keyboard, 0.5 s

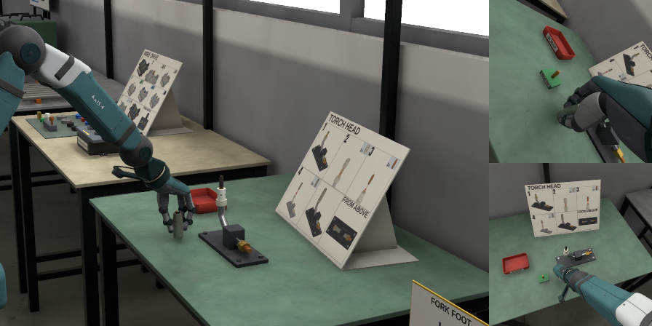R -158 655 1841, 7 100 -5, 68 -1 73, 16, tips 16 31 124, 21 60 125, 4 62 126. Camera 693, 0 26 97, 100 -1 0

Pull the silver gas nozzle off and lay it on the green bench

> f8 x16 thumb -1 -2 1 middle 0 2 0
